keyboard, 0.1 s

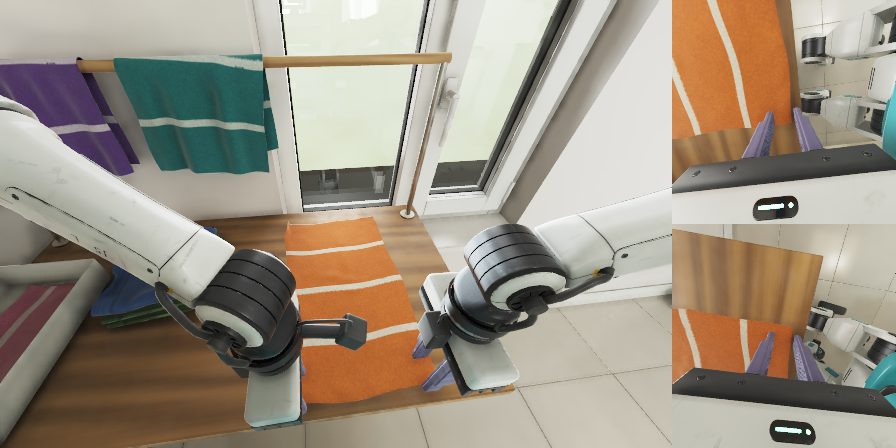R 144 440 146, -5 100 1, 12 1 -99, 35. L -58 440 117, 5 100 1, 12 1 -99, 37. Base. Head 0 42. Camera 467, 0 67 74, 100 0 0

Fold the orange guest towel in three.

R> f2 L> f2
